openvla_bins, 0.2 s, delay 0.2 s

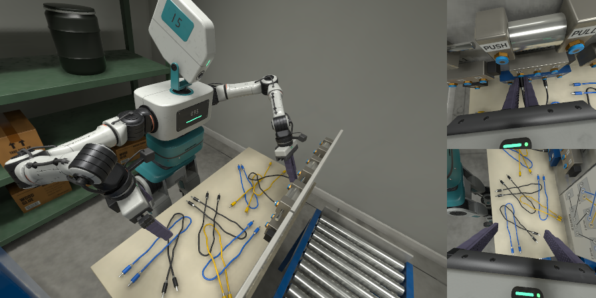R -189 187 574, 19 62 76, 60 54 -59, 128. L 313 131 914, 30 91 28, -61 41 -68, 13. Base. Camera 764, 14 -80 -59

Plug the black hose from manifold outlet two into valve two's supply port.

128 128 128 128 128 128 255 129 127 126 140 121 140 0 128 128 128
